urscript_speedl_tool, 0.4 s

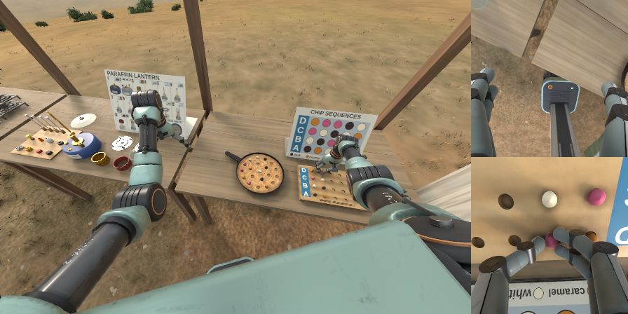R 494 754 478, 0 100 0, -98 0 18, 10, tips 0 -14 145, 12 13 146, -12 13 146. L -282 526 447, 0 100 0, 97 0 24, 126, tips 0 75 145, 12 -74 147, -12 -74 147. Base. Camera 793, 0 79 61, 100 0 0

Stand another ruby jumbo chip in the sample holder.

speedl(in_tool([0.000, 0.000, 0.000, 0.00, 0.00, 0.00]), a=5) # right
rq_move(211) # right
set_thumb([0.000, -0.010, 0.000]) # right
set_index([0.000, 0.009, 0.000]) # right
set_middle([0.000, 0.007, 0.000]) # right
speedl(in_tool([0.000, 0.000, 0.000, 0.00, 0.00, 0.00]), a=5) # left
rq_move(0) # left
set_thumb([0.000, 0.000, 0.000]) # left
set_index([0.000, 0.000, 0.000]) # left
set_middle([0.000, 0.000, 0.000]) # left
set_base([0.000, 0.000, 0.000])
